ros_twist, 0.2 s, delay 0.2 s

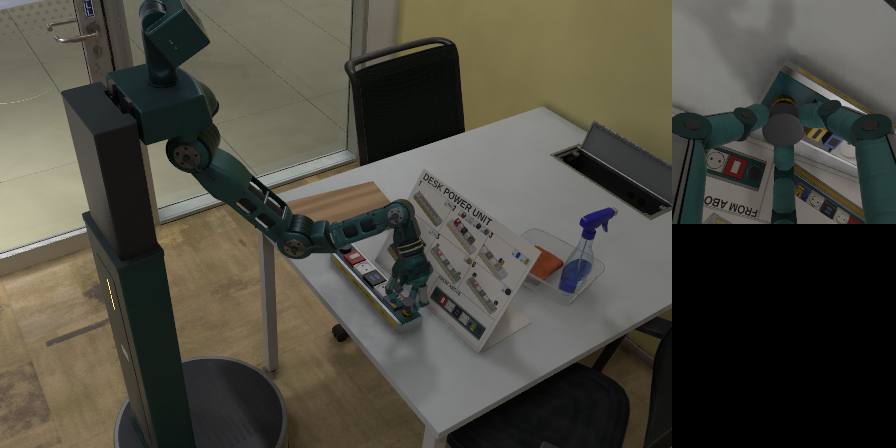R 445 -386 85, 0 0 -100, 3 100 0, 28, tips 0 -22 151, 19 11 151, -20 11 151. Base. Camera -441 -1307 1323, 45 64 -62, 83 -56 2

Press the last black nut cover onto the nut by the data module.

twist: {linear: {x: -0.004, y: 0.000, z: -0.036}, angular: {x: 0.00, y: 0.00, z: 0.00}}
gripper: {position: 0.013}
thumb: {thumb_x: 0.000, thumb_y: 0.000, thumb_z: 0.000}
index: {index_x: 0.000, index_y: 0.000, index_z: 0.000}
middle: {middle_x: 0.000, middle_y: 0.000, middle_z: 0.000}
cmd_vel: {linear: {x: 0.000, y: 0.000}, angular: {z: 0.00}}
